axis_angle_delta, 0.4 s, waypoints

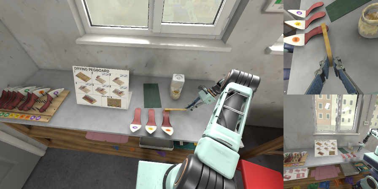R 520 -154 42, -21 61 -77, 97 6 -22, 13. Base. Head 6 49. Camera -2 142 762, 66 7 -75, 10 -99 0

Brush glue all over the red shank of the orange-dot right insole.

position: 0.4 0.3 0.3; rotation: -0.43 -0.85 -0.30 1.1; gripper: 0.9
head: -0.2 -0.1
